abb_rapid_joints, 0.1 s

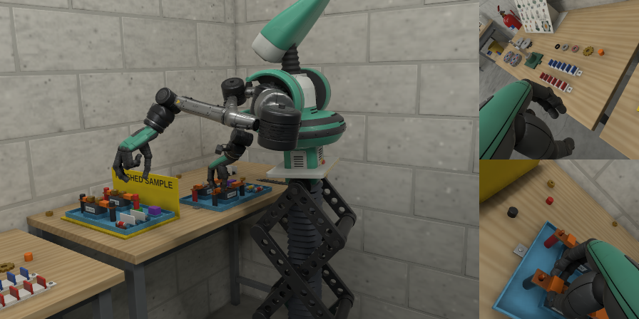R joints 97 3 -117 124 -125 95 -37, 284 39 67, -1 -2 -100, 96 -28 0, 18, tips 14 31 124, 23 64 125, 6 64 125, -10 43 56, -22 42 51. L joints 108 120 -97 134 58 -81 59, 312 499 223, 0 0 -100, -71 -71 0, 36, tips 15 -21 125, 23 -72 126, 7 -72 126, -10 -40 66, -22 -39 59. Torso joints 325. Base. Camera -405 1478 502, 38 -90 -20, -92 -38 -3
T_ROB_R: MoveAbsJ [96.8,2.6,-117.1,123.9,-125.0,95.2,-37.3], vmax, fine, tool0;
T_ROB_R: g_MoveTo 17.8;
T_ROB_R: Set_thumb [14.4,31.2,124.2];
T_ROB_R: Set_index [23.3,63.8,125.1];
T_ROB_R: Set_middle [5.7,64.1,124.8];
T_ROB_R: Set_ring [-9.8,43.0,56.2];
T_ROB_R: Set_little [-21.8,41.8,50.9];
T_ROB_L: MoveAbsJ [108.0,120.2,-96.5,134.3,57.7,-80.8,59.2], vmax, fine, tool0;
T_ROB_L: g_MoveTo 36.0;
T_ROB_L: Set_thumb [14.8,-21.2,124.6];
T_ROB_L: Set_index [23.5,-72.0,125.6];
T_ROB_L: Set_middle [6.6,-72.4,125.8];
T_ROB_L: Set_ring [-9.9,-40.4,65.8];
T_ROB_L: Set_little [-21.6,-39.0,59.4];
Set_torso [325.0];
Set_base [0.0,0.0,0.0];

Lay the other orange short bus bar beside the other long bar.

T_ROB_R: MoveAbsJ [96.7,2.4,-117.2,123.7,-125.1,95.1,-37.3], vmax, fine, tool0;
T_ROB_R: g_MoveTo 3.2;
T_ROB_R: Set_thumb [15.9,50.2,118.2];
T_ROB_R: Set_index [22.6,53.9,121.5];
T_ROB_R: Set_middle [5.5,55.4,121.1];
T_ROB_R: Set_ring [-10.0,43.2,56.1];
T_ROB_R: Set_little [-21.1,41.0,51.6];
T_ROB_L: g_MoveTo 35.9;
T_ROB_L: Set_thumb [15.0,-20.9,124.6];
T_ROB_L: Set_index [23.4,-72.0,125.6];
T_ROB_L: Set_middle [6.6,-72.8,125.8];
T_ROB_L: Set_ring [-10.0,-40.1,65.2];
T_ROB_L: Set_little [-21.6,-39.1,59.6];
